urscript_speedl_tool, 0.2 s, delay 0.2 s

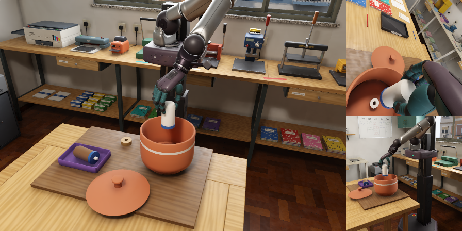R 4 447 854, 0 100 0, -78 0 -63, 42, tips 16 20 124, 21 76 125, 4 77 125, -13 70 122, -27 72 109. Base. Camera 717, 2 49 87, 100 -4 0

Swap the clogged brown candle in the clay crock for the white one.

speedl(in_tool([0.000, -0.003, 0.115, 0.00, 0.00, 0.00]), a=5)
rq_move(182)
set_thumb([0.000, 0.000, 0.000])
set_index([0.000, 0.000, 0.000])
set_middle([0.000, 0.000, 0.000])
set_ring([0.000, 0.000, 0.000])
set_little([0.000, 0.000, 0.000])
set_base([0.000, 0.000, 0.00])
